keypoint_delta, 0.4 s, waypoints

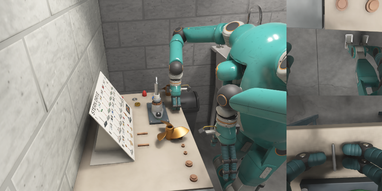R 140 651 1045, -2 100 -1, 7 -1 -100, 22, tips 0 -20 129, 12 19 131, -12 19 131. L 231 546 547, 0 100 0, -5 0 100, 126, tips 0 75 145, 12 -74 147, -12 -74 147. Base. Camera 1453, -3 47 88, 100 5 0

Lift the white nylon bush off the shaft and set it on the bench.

R501427500500501496499501505t500500500i500500500m500500500 B500500500
